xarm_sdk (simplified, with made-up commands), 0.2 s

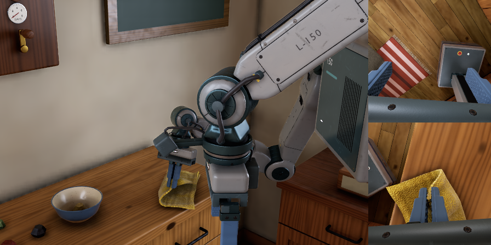R 517 -286 72, 17 22 -96, 91 -41 7, 5. L 451 379 351, 0 0 -100, 0 -100 0, 110. Camera 533 936 730, -4 -94 -35, -100 4 1
right.set_servo_cartesian([516.9, -285.8, 71.9, 175.9, -15.7, 67.0])
right.set_gripper_position(40)
left.set_servo_cartesian([450.6, 378.8, 351.2, -180.0, 0.1, 0.0])
left.set_gripper_position(850)

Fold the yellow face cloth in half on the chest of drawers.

right.set_servo_cartesian([510.5, -282.1, 64.8, 176.5, -15.8, 68.8])
right.set_gripper_position(42)
left.set_servo_cartesian([450.4, 378.9, 351.2, -180.0, 0.0, 0.0])
